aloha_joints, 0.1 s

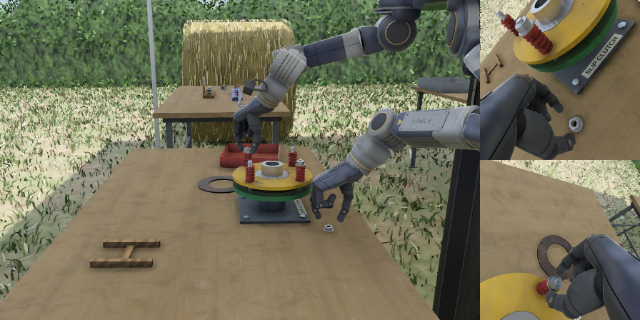R joints 11 74 -90 87 42 -108 117, 503 -56 153, 0 0 -100, 70 -71 0, 15, tips 14 26 124, 15 68 126, 7 43 70, -10 40 62, -21 39 57. L joints 75 58 -138 125 2 -58 64, 324 130 41, -1 0 -100, -94 34 1, 20, tips 15 -22 124, 15 -72 125, 6 -43 74, -10 -40 66, -22 -39 59. Torso joints 640. Base. Camera 552 992 424, -3 -96 -28, -100 3 -1
[1.303, 1.017, -2.402, 2.187, 0.041, -1.008, 1.123, 0.21, 0.015, -0.022, 0.124, 0.015, -0.072, 0.125, 0.006, -0.043, 0.074, -0.010, -0.040, 0.066, -0.022, -0.039, 0.059, 0.185, 1.298, -1.572, 1.523, 0.733, -1.887, 2.046, 0.16, 0.014, 0.026, 0.124, 0.015, 0.068, 0.126, 0.007, 0.043, 0.070, -0.010, 0.040, 0.062, -0.021, 0.039, 0.057, 0.640, 0.000, 0.000, 0.000]

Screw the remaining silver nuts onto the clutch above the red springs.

[1.303, 1.016, -2.402, 2.187, 0.041, -1.008, 1.123, 0.21, 0.015, -0.022, 0.124, 0.015, -0.071, 0.125, 0.006, -0.044, 0.074, -0.010, -0.040, 0.066, -0.021, -0.039, 0.059, 0.199, 1.299, -1.581, 1.542, 0.726, -1.867, 2.018, 0.15, 0.014, 0.025, 0.124, 0.015, 0.068, 0.126, 0.006, 0.043, 0.072, -0.010, 0.040, 0.064, -0.021, 0.039, 0.058, 0.640, 0.000, 0.000, 0.000]
